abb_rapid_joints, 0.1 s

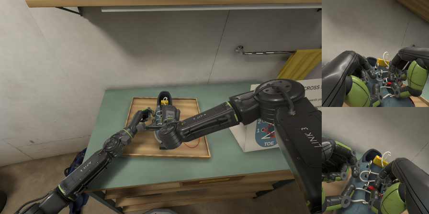R joints 90 14 -120 109 16 -85 126, 522 -9 81, 46 6 -89, 89 -12 45, 0, tips 18 37 106, 19 53 108, 6 45 69, -10 40 59, -21 40 54. L joints 13 28 -36 100 -47 1 128, 515 34 86, 37 -87 -33, -83 -15 -54, 2, tips 17 -34 106, 18 -60 108, 6 -43 74, -10 -40 66, -21 -39 59. Torso joints 383. Base. Camera 103 3 574, 71 1 -71, 2 -100 0
T_ROB_R: MoveAbsJ [89.9,14.3,-120.3,108.9,16.0,-84.8,126.3], vmax, fine, tool0;
T_ROB_R: g_MoveTo 0.0;
T_ROB_R: Set_thumb [17.5,36.5,105.9];
T_ROB_R: Set_index [19.3,53.4,107.9];
T_ROB_R: Set_middle [6.1,45.1,68.8];
T_ROB_R: Set_ring [-9.6,40.1,59.5];
T_ROB_R: Set_little [-21.0,40.1,53.8];
T_ROB_L: MoveAbsJ [12.8,28.3,-36.0,99.7,-46.9,0.9,128.2], vmax, fine, tool0;
T_ROB_L: g_MoveTo 2.1;
T_ROB_L: Set_thumb [17.4,-34.2,106.1];
T_ROB_L: Set_index [18.1,-59.7,108.1];
T_ROB_L: Set_middle [6.2,-43.1,73.8];
T_ROB_L: Set_ring [-10.0,-40.3,65.7];
T_ROB_L: Set_little [-21.4,-39.3,59.2];
Set_torso [382.8];
Set_base [0.0,0.0,0.0];

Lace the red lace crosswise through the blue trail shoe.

T_ROB_R: MoveAbsJ [90.5,13.1,-120.5,108.5,17.4,-85.9,124.3], vmax, fine, tool0;
T_ROB_R: Set_thumb [18.5,47.5,100.4];
T_ROB_R: Set_index [21.2,42.9,101.5];
T_ROB_R: Set_middle [6.2,45.0,66.6];
T_ROB_R: Set_ring [-9.7,41.1,58.6];
T_ROB_R: Set_little [-20.9,41.1,52.3];
T_ROB_L: Set_thumb [17.1,-34.3,106.7];
T_ROB_L: Set_index [17.8,-59.8,108.1];
T_ROB_L: Set_middle [6.4,-43.2,74.7];
T_ROB_L: Set_ring [-9.8,-40.4,66.6];
T_ROB_L: Set_little [-21.1,-39.4,59.3];
Set_base [0.0,-0.1,0.0];
